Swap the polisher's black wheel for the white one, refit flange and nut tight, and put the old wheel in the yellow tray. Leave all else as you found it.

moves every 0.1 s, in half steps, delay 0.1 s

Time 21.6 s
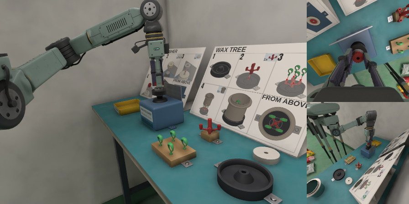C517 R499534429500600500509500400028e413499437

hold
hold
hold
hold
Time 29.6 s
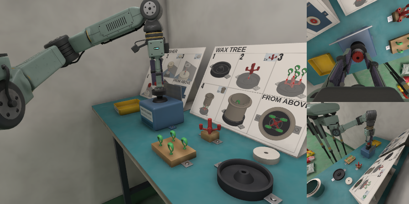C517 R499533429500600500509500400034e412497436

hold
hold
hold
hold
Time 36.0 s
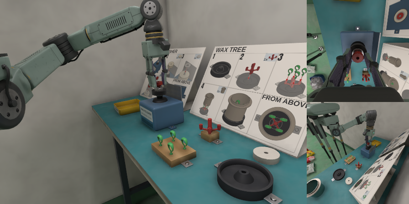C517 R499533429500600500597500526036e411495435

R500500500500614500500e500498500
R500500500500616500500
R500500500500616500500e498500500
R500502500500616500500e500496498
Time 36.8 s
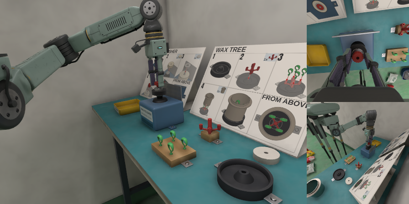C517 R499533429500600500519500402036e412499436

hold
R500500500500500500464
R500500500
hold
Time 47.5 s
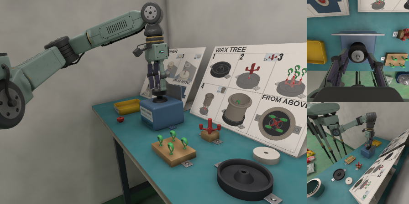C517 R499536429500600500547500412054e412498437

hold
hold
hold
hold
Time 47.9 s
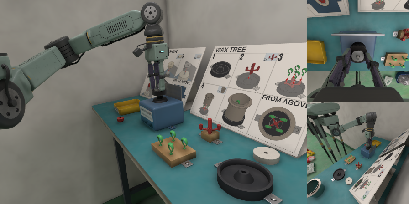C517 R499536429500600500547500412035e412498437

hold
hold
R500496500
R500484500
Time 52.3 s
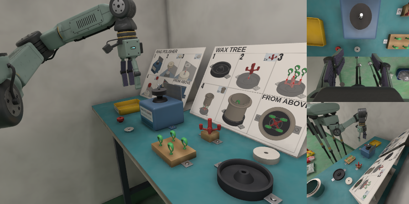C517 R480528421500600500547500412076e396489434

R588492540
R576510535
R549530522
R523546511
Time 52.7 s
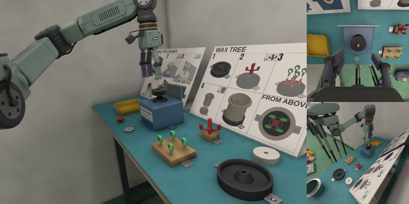C517 R497527428499600499547500412076e411490434

R506552504
R502548502
R500540500
R500534500
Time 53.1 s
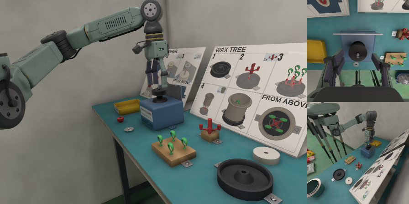C517 R499537429500600500547500412076e411495435

R500522500
hold
hold
hold
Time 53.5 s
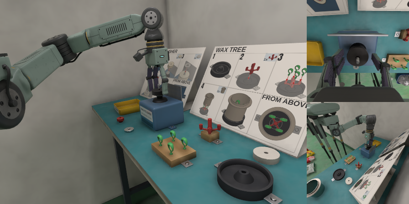C517 R499540429500600500547500412076e410496436

R500500500500500500472
hold
hold
hold
hold
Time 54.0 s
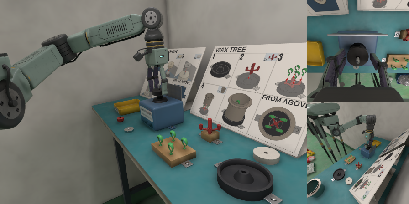C517 R499540429500600500547500412060e410496436

hold
hold
hold
R500496500
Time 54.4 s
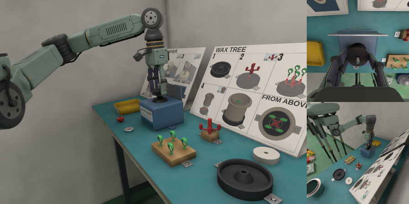C517 R499540429500600500547500412056e410496436

R500484500
R500472500
R500466500
R500462500
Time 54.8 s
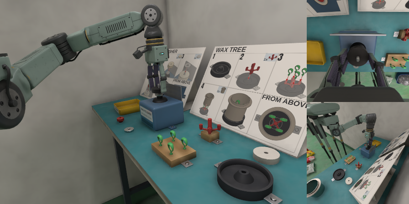C517 R499536429500600500547500412056e411494435

R500458500
R498460502
R489466513
R477472529500496500500
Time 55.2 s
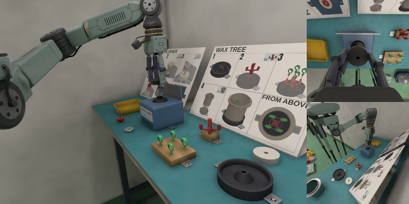C517 R498528429500600500547500412056e411490434

R460484552500488500500
R447492570500482500500e450496500
R438498581500476500500e444498501
R432500585500472502500e444500499
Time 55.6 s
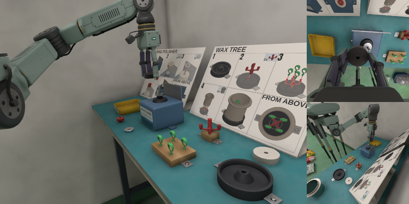C517 R489525441500600500555500417056e401490434

R432502585500468502500
R434504583500466500500
R434510585502466500500
R436522583502466500500
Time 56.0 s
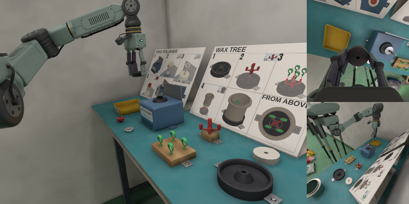C517 R475525459500600499573499432056e391491434

R439540577500466502500
R447558566500468502500
R460576552502470500500
R470590539502474500500
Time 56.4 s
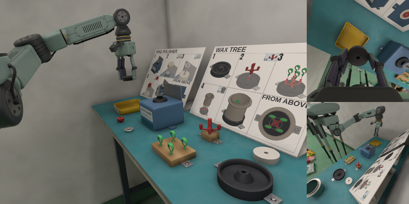C517 R463535474499600499587500451056e385497434

R481594523500480500500
R490584510500486500500
R498564502502492500500
R500542500
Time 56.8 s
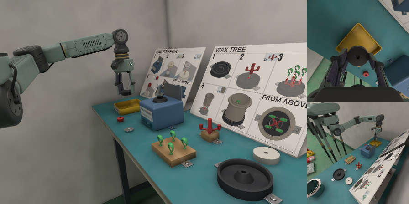C517 R460555478500600499593500464056e381505436

R500520500
hold
hold
R502516498
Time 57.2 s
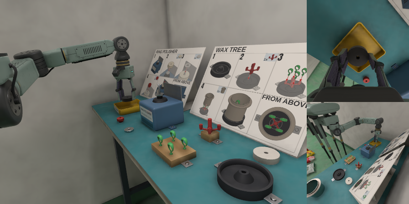C517 R460558478500600500593500464056e381506436

R504534496
R504544498
R502540500
R500534500
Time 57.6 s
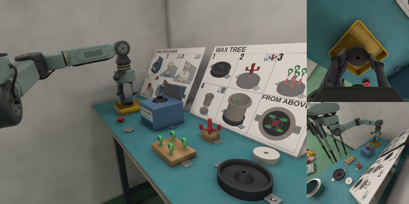C517 R460564478500600500593500464056e380510436

R500526500
R500514500
hold
hold
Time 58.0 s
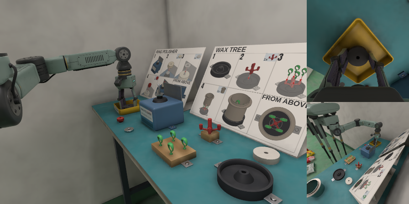C517 R460569478500600500593500464056e380512437

R500502500500500500512
hold
hold
hold
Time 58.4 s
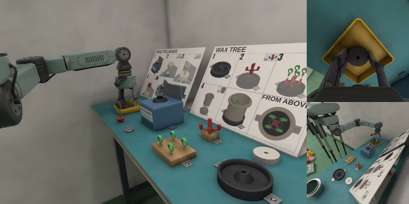C517 R460569478499600500593501464068e380512437

hold
hold
R500490500
R500472500
R500448500500500500508
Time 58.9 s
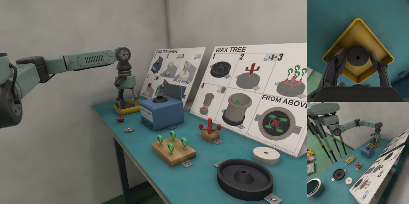C517 R460568478500600500593500464068e380511436

R500426500
R502406498
R506396494
R515392481500504500500
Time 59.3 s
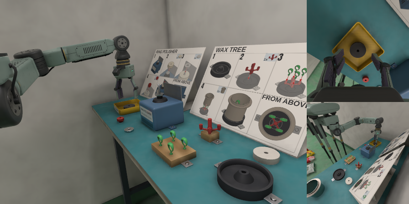C517 R461548477500600500593500464076e382502435

R527398469498508500500
R540410452498508500500
R551432440500508500500
R561452427500510500500
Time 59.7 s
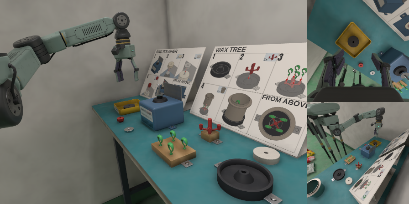C517 R469529468500600500591500459076e388492434

R566472421500512500500
R568484417500512500500
R570494417500512500500e548484498
R570500415498514500500e552486498
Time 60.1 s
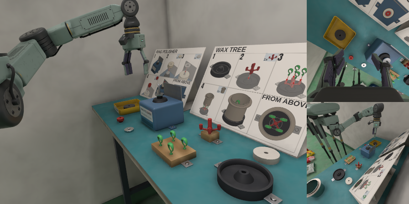C517 R481525453500600500588500452076e398488433

R572502415498514500500
R572502415498514500500
R572500413500514500500
R570500415500516498500
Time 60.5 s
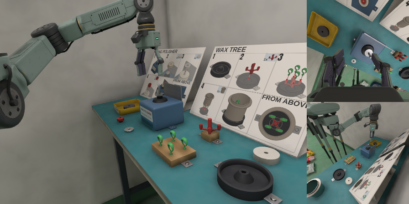C517 R496525435499600500582501443076e411486432

R570498415500516498500
R570500415500516500500
R572500415500514500500
R572500413498516498500
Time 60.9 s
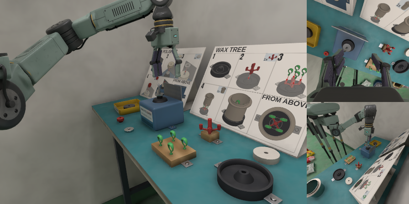C517 R511525417499600500575501434076e427485429

R570500417498514498500
R570500417500514500500e576494462
R570500415500516500500e578492456
R572500413500516498500
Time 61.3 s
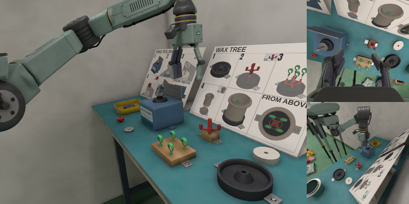C517 R526525399499600500568501427076e444484421

R570500415500514498500
R570502415500514498500
R570502415500514498500
R570510417500512498500
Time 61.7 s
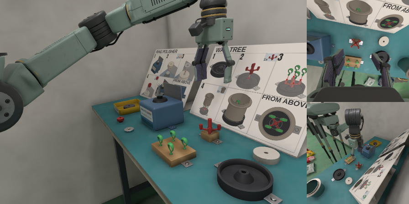C517 R543525378499600500558500419076e461485409

R568522419500510498500
R563542423500510498500
R557562429500512498500
R548582448500510498500
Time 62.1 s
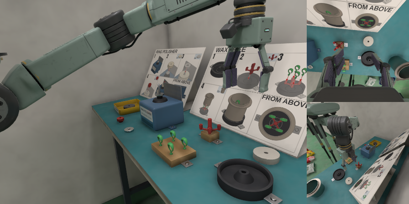C517 R556533362499600500552500414076e475491395

R532594464500508498500
R519602479500506498500
R510600490500504498500
R504586496
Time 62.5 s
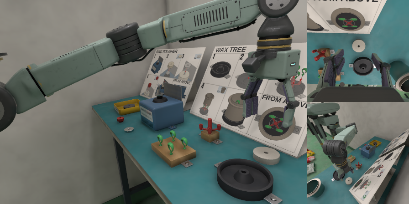C517 R561551356499600500548500412076e480501393

R500562502
R498534502
R500516500
hold
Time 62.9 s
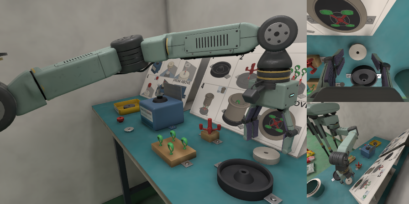C517 R562563356500600500547500412076e480505395

hold
hold
R498510500
R498520500
R500526500
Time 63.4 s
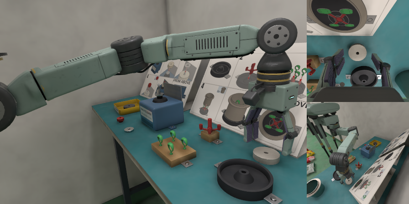C517 R561564356500600500547500412076e480506395

R500524500
R500522500
R500518502
R500510500
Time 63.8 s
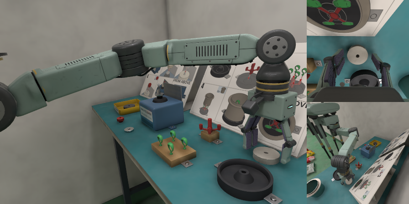C517 R561569356500600500547500412076e480508396

R500504500
hold
hold
R500500500500500500472
hold
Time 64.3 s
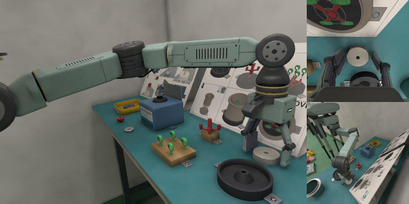C517 R561570356500600500547500412074e480509396

hold
hold
hold
hold
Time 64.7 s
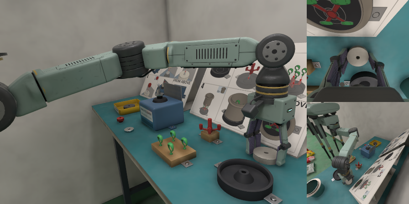C517 R561570356500600500547500412057e480509396

hold
hold
hold
hold
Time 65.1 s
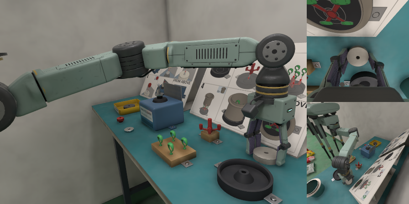C517 R561570356500600500547500412056e480509396

R500490500
R500472500
R500446500
R500422500
R498406502
